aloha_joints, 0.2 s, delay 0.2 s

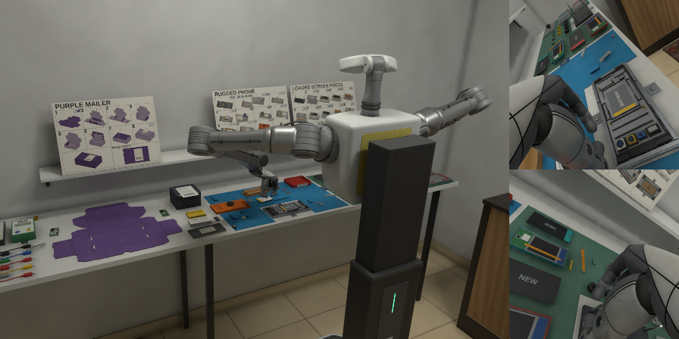R joints 22 105 -63 137 19 -45 98, 457 -458 155, 0 0 -100, 97 -24 0, 10, tips 17 32 122, 18 69 124, 7 47 80, -10 44 71. L joints 66 61 -92 120 77 -30 -12, 521 126 66, 0 0 -100, -12 99 0, 5, tips 17 -36 122, 18 -66 124, 7 -47 80, -11 -44 71. Torso joints 819. Base. Camera -1085 1025 896, 83 -43 -35, -45 -89 2
[1.153, 1.060, -1.601, 2.090, 1.348, -0.518, -0.202, 0.04, 0.017, -0.036, 0.122, 0.018, -0.066, 0.124, 0.007, -0.047, 0.080, -0.011, -0.044, 0.071, 0.378, 1.836, -1.094, 2.385, 0.328, -0.777, 1.711, 0.10, 0.017, 0.032, 0.122, 0.018, 0.069, 0.124, 0.007, 0.047, 0.080, -0.010, 0.044, 0.071, 0.819, 0.000, 0.000, 0.000]

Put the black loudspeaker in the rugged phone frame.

[1.127, 1.240, -1.612, 2.170, 1.483, -0.489, -0.398, 0.07, 0.017, -0.034, 0.122, 0.018, -0.068, 0.124, 0.007, -0.046, 0.080, -0.011, -0.044, 0.071, 0.378, 1.836, -1.094, 2.385, 0.327, -0.777, 1.712, 0.10, 0.016, 0.032, 0.122, 0.018, 0.069, 0.124, 0.006, 0.047, 0.081, -0.011, 0.043, 0.072, 0.819, 0.000, 0.000, 0.000]
